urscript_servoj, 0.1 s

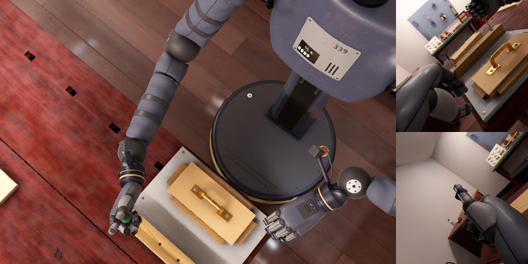R joints 21 16 -23 77 139 -26 -22, 634 -59 179, 18 97 19, 97 -20 11, 0, tips 67 94 79, 22 38 70, 5 32 57, -12 32 50, -28 33 47. L joints 34 64 -82 137 -17 -55 80, 402 150 75, 35 -13 -93, -87 33 -37, 20, tips 15 -29 125, 21 -64 125, 4 -64 125, -12 -65 122, -28 -67 110. Torso joints 812. Base. Camera 600 56 1197, -22 -17 -96, -64 77 1
servoj([0.3672, 0.2874, -0.4049, 1.3469, 2.4237, -0.4605, -0.3819]) # right
rq_move(255) # right
set_thumb([0.067, 0.094, 0.079]) # right
set_index([0.022, 0.038, 0.070]) # right
set_middle([0.005, 0.032, 0.057]) # right
set_ring([-0.012, 0.032, 0.050]) # right
set_little([-0.028, 0.033, 0.047]) # right
servoj([0.5917, 1.1235, -1.4267, 2.3983, -0.2997, -0.9566, 1.4045]) # left
rq_move(201) # left
set_thumb([0.015, -0.029, 0.125]) # left
set_index([0.021, -0.064, 0.125]) # left
set_middle([0.004, -0.064, 0.125]) # left
set_ring([-0.012, -0.065, 0.122]) # left
set_little([-0.028, -0.067, 0.110]) # left
set_torso([0.812])
set_base([0.000, 0.000, 0.0000])

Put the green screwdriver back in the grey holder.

servoj([0.3611, 0.2709, -0.3901, 1.3207, 2.4223, -0.4854, -0.4035]) # right
set_thumb([0.064, 0.096, 0.079]) # right
set_index([0.022, 0.040, 0.065]) # right
set_middle([0.005, 0.036, 0.055]) # right
set_ring([-0.012, 0.034, 0.047]) # right
set_little([-0.028, 0.035, 0.045]) # right
set_base([0.000, 0.000, -0.0001])
